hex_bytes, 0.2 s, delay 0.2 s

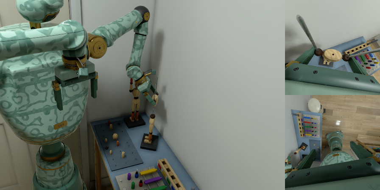R -176 435 671, 0 100 0, -74 1 -67, 110. L 127 739 1205, 65 75 -13, -19 -2 -98, 103. Base. Camera 1080, 4 51 86, 100 -7 0

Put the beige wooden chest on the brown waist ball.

8008008008008008000007227FB8FE800800800269800800800
